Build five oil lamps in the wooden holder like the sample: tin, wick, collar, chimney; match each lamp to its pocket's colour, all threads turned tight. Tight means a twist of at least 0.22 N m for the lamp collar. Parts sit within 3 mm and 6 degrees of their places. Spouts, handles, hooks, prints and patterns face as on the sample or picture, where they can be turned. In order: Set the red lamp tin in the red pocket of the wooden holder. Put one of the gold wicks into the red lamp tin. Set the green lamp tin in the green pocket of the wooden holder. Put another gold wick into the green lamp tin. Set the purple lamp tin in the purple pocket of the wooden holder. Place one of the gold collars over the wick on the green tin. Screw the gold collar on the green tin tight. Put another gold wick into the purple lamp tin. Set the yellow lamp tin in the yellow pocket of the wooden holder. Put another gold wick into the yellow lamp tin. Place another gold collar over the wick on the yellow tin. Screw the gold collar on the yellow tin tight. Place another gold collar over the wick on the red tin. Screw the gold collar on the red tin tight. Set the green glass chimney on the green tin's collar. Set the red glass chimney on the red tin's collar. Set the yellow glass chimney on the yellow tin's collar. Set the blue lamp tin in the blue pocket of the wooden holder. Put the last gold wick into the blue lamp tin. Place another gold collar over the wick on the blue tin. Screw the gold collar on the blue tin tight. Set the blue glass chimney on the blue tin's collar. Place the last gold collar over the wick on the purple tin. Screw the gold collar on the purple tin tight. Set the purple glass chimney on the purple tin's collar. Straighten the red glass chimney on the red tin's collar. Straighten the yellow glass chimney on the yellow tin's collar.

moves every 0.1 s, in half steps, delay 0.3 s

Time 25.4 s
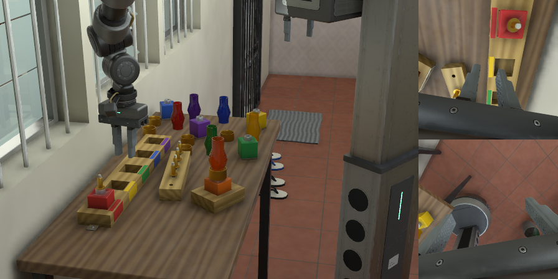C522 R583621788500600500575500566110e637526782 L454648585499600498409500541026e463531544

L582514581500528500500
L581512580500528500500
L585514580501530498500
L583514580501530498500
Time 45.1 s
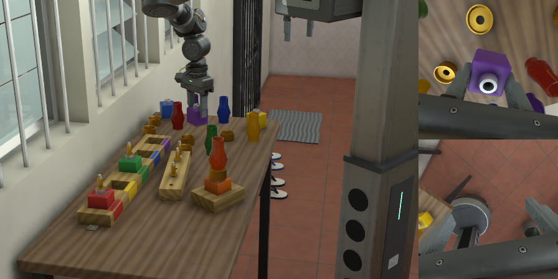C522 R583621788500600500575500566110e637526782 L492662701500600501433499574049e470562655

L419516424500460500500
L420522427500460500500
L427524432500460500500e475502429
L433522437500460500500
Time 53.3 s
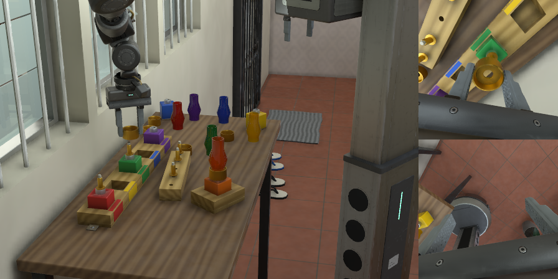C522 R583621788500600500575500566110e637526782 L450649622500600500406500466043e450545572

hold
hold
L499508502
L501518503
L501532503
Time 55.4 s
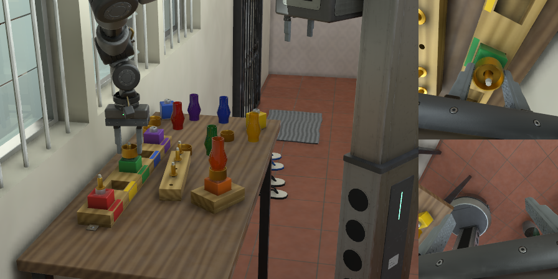C522 R583621788500600500575500566110e637526782 L449662621500600500401500513043e450550576

L500506500500618500500
L500506500500616500500
L500506500500618500500
L500506500500620500500e494490517
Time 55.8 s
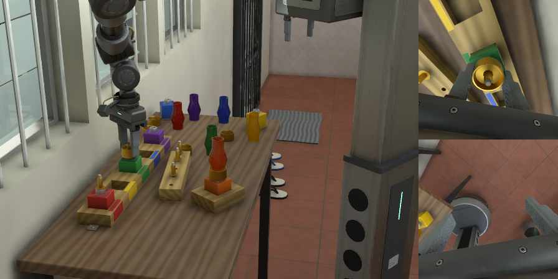C522 R583621788500600500575500566110e637526782 L449662621500600500443500582043e449548578

L500506500500620500500
L500506500500620500500
L500506500500618500500
L500506500500618500500
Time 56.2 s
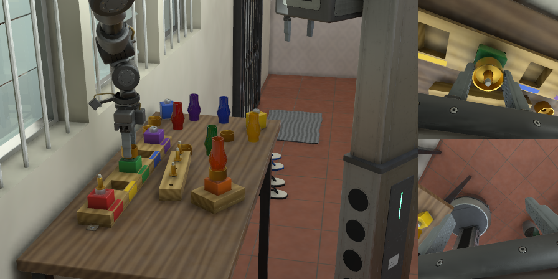C522 R583621788500600500575500566110e637526782 L449662621500600500520500598043e449546580

L500506500500618500500
L500506500500618500500e499502506
L499506502500618500500e503508495
L500506500500618500500
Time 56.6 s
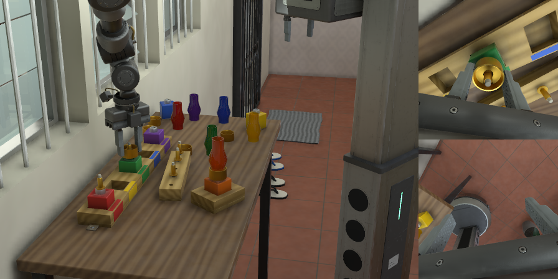C522 R583621788500600500575500566110e637526782 L449662621500600500586500552043e448544582

L500506500500618500500e502504496
L500506500500618500500
L500506500500604500512
L500506500500528500500
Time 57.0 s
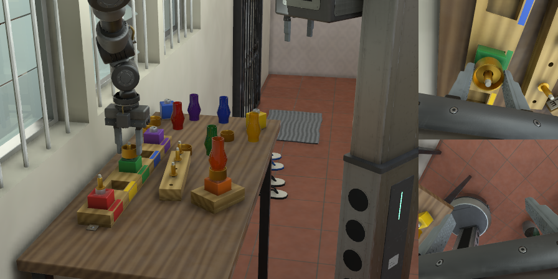C522 R583621788500600500575500566110e637526782 L449662621500600500596500472043e448545582

L500506500500444500500
L500504500500396500500
L501500498500386500500
L501498498500386500500
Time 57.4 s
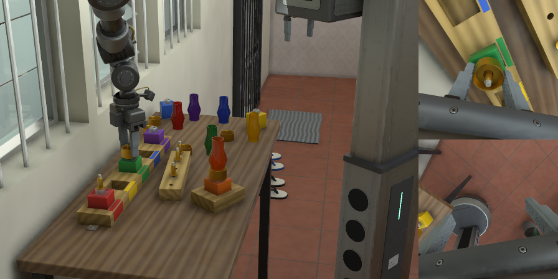C522 R583621788500600500575500566110e637526782 L449662621500600500564500424050e448544582

L500498500500386500500
L500500500500384500500e504506493
L500500500500384500500
L499500502500386500500
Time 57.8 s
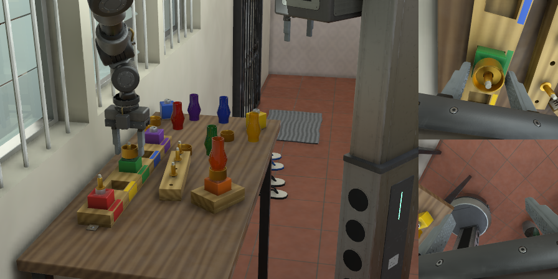C522 R583621788500600500575500566110e637526782 L449663621500600500599500489055e449547580

L500500500500386500500
L501500498500386500500
L501500498500384500500
L500500500500384500500e502506496
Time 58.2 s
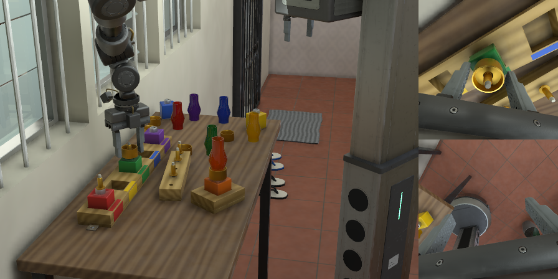C522 R583621788500600500575500566110e637526782 L449663621500600500576500565055e450549578

L499500502500384500500
L499500502500384500500
L500500500498386499500
L501500498498384499500
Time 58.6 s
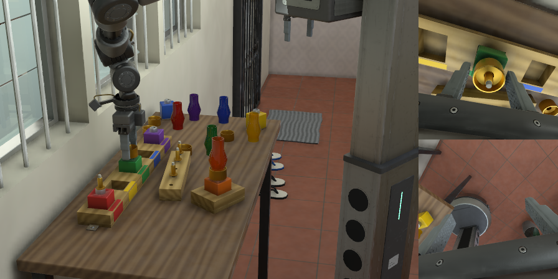C522 R583621788500600500575500566110e637526782 L449663621500600500506500600055e451551576

L502500501500386500500
L502500501500386500500e503502495
L502500501500384500500
L500500500500384500500
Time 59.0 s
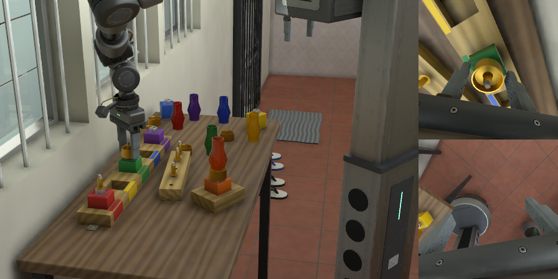C522 R583621788500600500575500566110e637526782 L449663621500600500431500572055e452553575

L500500500500384500500
L498500499500384500500
L501500498500386500500
L501500498500384500500e503506499
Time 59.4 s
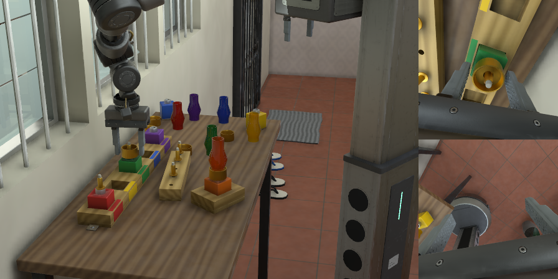C522 R583621788500600500575500566110e637526782 L449663621500600500401500510055e453554574

L500498500500384500482
L500500500500384500500
L502500501500392500500
L500500500500430500500
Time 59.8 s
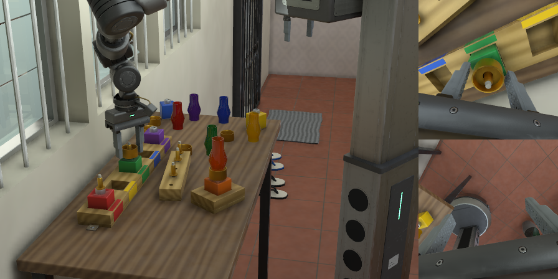C522 R583621788500600500575500566110e637526782 L449663621500600500424500435055e454556572

L500500500500470500500
hold
L500500500500500500490
hold
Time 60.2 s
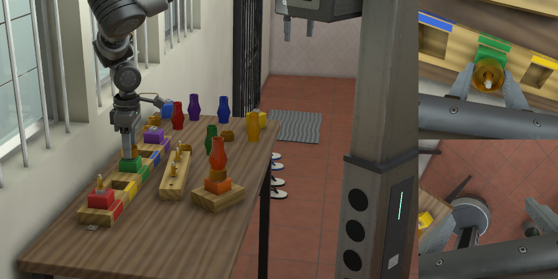C522 R583621788500600500575500566110e637526782 L449663621500600500494500400043e454557572

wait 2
L500500500500544500500
L500500500500590500500
L500500500500614500500e493490510
L499500502500614500500
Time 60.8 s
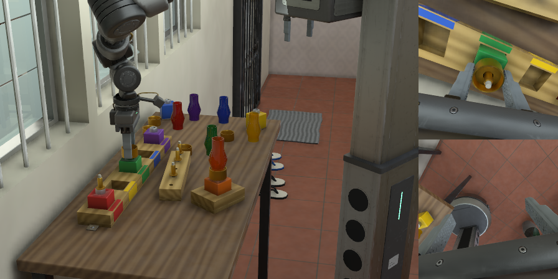C522 R583621788500600500575500566110e637526782 L449663621500600500497500400043e455557571

L499500502500614500500
L500500500500614500500
L500500500500614500500
L500500500500614500500e494488508
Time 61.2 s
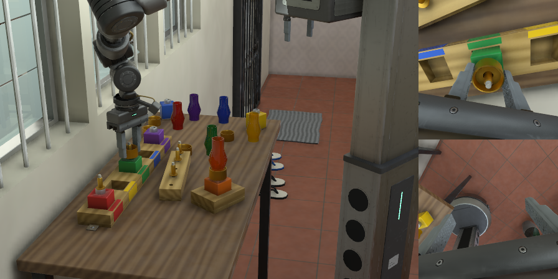C522 R583621788500600500575500566110e637526782 L449663621500600500433500426043e453556573

L500500500500614500500
L500500500500614500500
L500500500500614500500
L500500500500614500500
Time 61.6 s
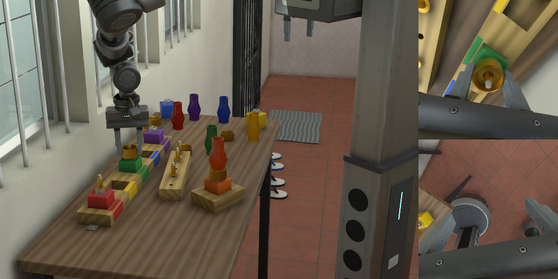C522 R583621788500600500575500566110e637526782 L449663621500600500400500496043e453554574

L500500500500614500500e493490510
L500500500500614500500
L500500500500614500500
L500500500500614500500
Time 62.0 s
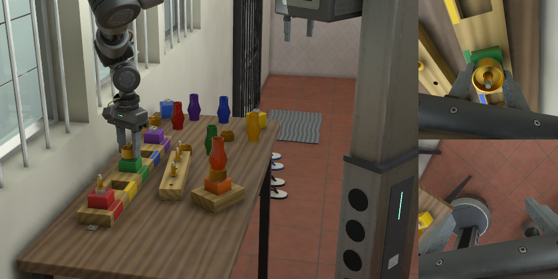C522 R583621788500600500575500566110e637526782 L449663621500600500428500569043e452553575

L500500500500616500500
L500500500500614500500e495488511
L500500500500612500500
L500500500500614500500
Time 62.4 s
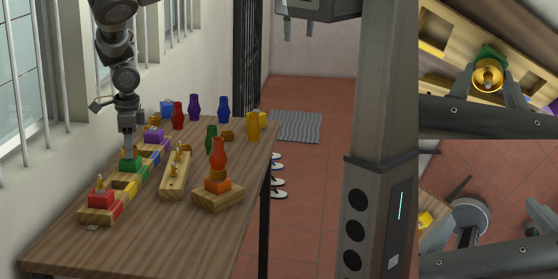C522 R583621788500600500575500566110e637526782 L449663621500600500500500600043e451551576

L500500500500616500500
L500500500500614500500
L500500500500616500500e494490513
L500500500500614500500
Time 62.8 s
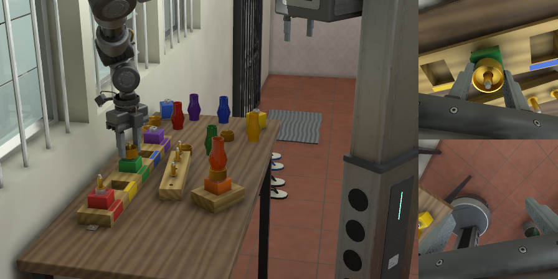C522 R583621788500600500575500566110e637526782 L449663621500600500572500570043e450549578

L500500500500614500500
L500500500500614500500
L500500500500614500500e495488511
L500500500500600500512
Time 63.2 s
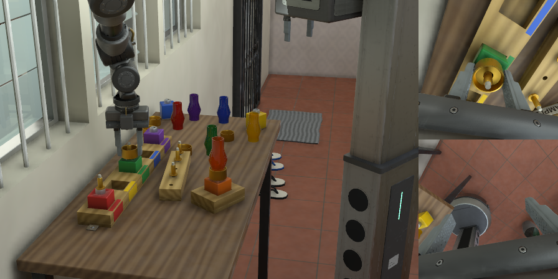C522 R583621788500600500575500566110e637526782 L449663621500600500600500496043e449547580

L500500500500524500500
L500500500500442500500
L501500498500394500500
L500500500500384500500e504508493
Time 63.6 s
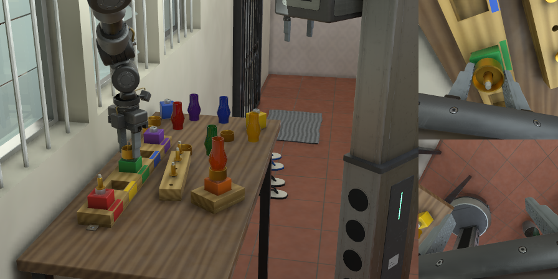C522 R583621788500600500575500566110e637526782 L449663621500600500569500428043e448545582

L500500500500384500500
L500500500500384500500
L501500498500384500500
L498500499500384500500
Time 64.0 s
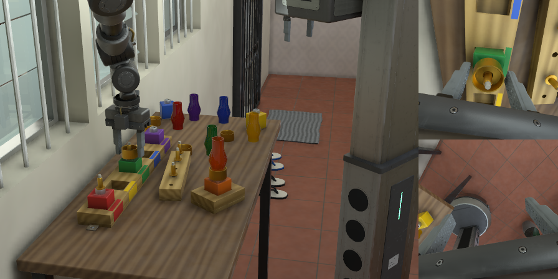C522 R583621788500600500575500566110e637526782 L449663621500600500594500466055e449547580

L498500499500384500500
L500500500500386500500e502504496
L502500501500384500500
L501498503500386500500
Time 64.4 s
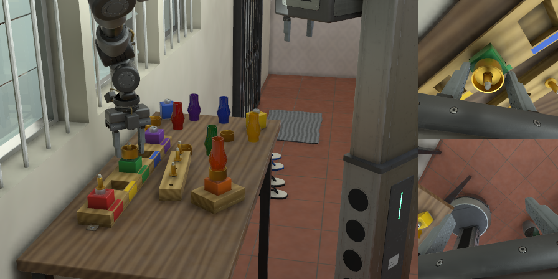C522 R583621788500600500575500566110e637526782 L449663621500600500584500554055e450549578

L501500498498386499500
L501500498500386500500
L500500500500384500500
L500500500500384500500
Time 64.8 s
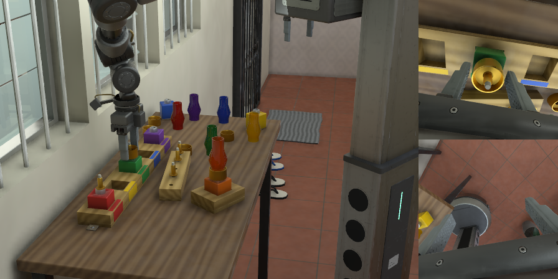C522 R583621788500600500575500566110e637526782 L449663621500600500528500596055e450550577

L500500500500384500500e503504499
L500500500500384500500
L502500501500384500500
L502500501498386499500
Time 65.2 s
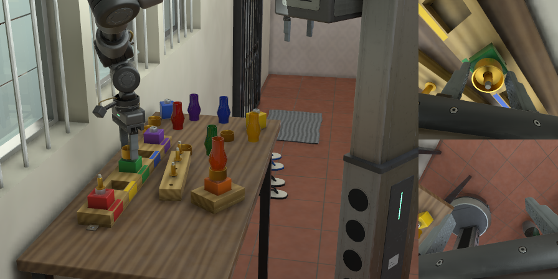C522 R583621788500600500575500566110e637526782 L449663621500600500442500582055e452553575

L500498500500384500500
L500500500500386500500
L501500498500384500500
L500500500500384500500e502504496
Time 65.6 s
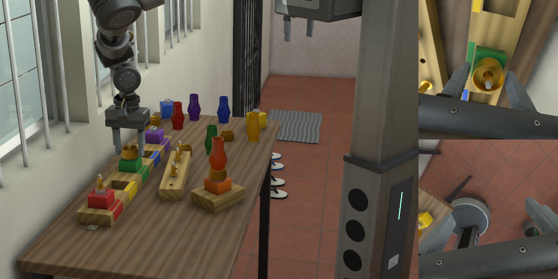C522 R583621788500600500575500566110e637526782 L449663621500600500401500513055e453554574

L500500500500384500500
L500500500500386500481
L500500500500384500500
L500500500500390500500
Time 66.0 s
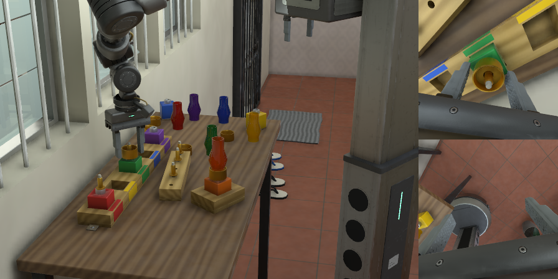C522 R583621788500600500575500566110e637526782 L449663621500600500416500445055e454556573

L500500500500430500500
hold
hold
hold
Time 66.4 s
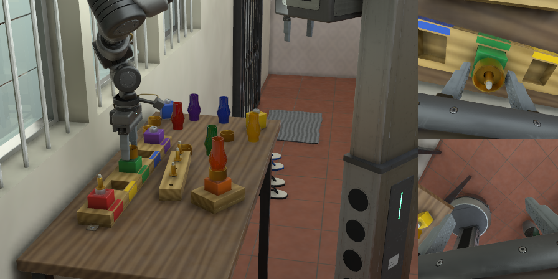C522 R583621788500600500575500566110e637526782 L449663621500600500490500400055e455558572

hold
hold
hold
L500500500500544500490
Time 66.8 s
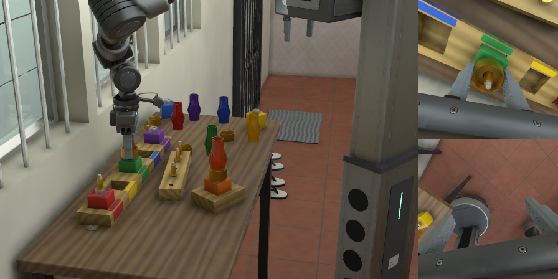C522 R583621788500600500575500566110e637526782 L449663621500600500503500400044e455558572

L500500500500590500500e493488505
L500500500500614500500
L500500500500614500500
L500500500500614500500
L500500500500614500500
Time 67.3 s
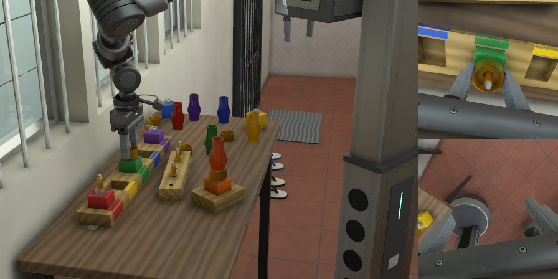C522 R583621788500600500575500566110e637526782 L449663621500600500464500407044e454557572

L500500500500616500500e495488506
L500500500500616500500
L500500500500616500500
L500500500500616500500
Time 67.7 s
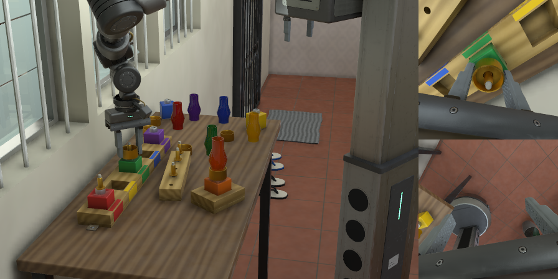C522 R583621788500600500575500566110e637526782 L449663621500600500408500461044e453556573

L500500500500614500500
L500500500500614500500e494488508
L500500500500614500500
L500500500500616500500
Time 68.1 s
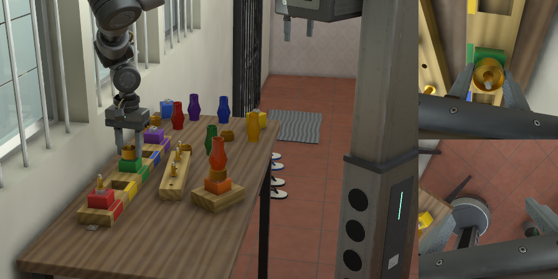C522 R583621788500600500575500566110e637526782 L449664621500600500409500541044e452554574

L500500500500616500500
L500500500500616500500
L500500500500614500500e493488510
L500500500500614500500
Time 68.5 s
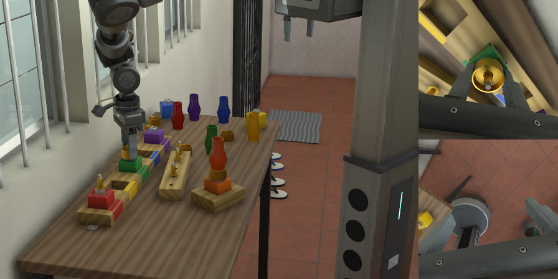C522 R583621788500600500575500566110e637526782 L449664621500600500467500594044e451552576

L500500500500614500500
L500500500500614500500
L500500500500616500500
L500500500500616500500e495488511
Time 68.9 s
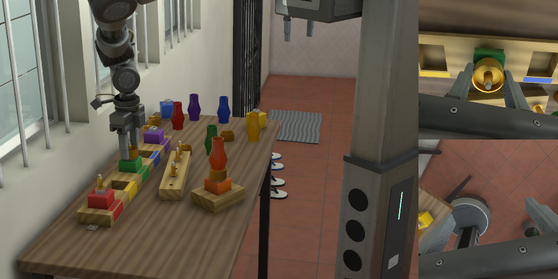C522 R583621788500600500575500566110e637526782 L449664621500600500545500589044e450550577

L500500500500616500500
L500500500500614500500
L500500500500616500500
L500498500500614500500
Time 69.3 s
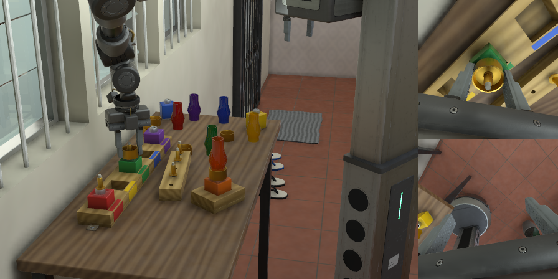C522 R583621788500600500575500566110e637526782 L449664621500600500596500529044e449549579

L500498500501616498500e493486514
L500500500501600498512
L500500500500526500500
L500498500500442500500
